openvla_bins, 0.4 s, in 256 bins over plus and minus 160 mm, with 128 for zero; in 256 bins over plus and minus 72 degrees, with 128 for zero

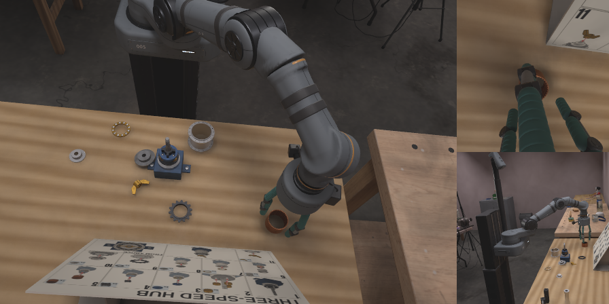R 129 153 786, -12 51 85, -67 59 -45, 74. Base. Camera 795, 12 -51 -85

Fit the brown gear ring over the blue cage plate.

125 139 147 128 128 128 127 128 128 128
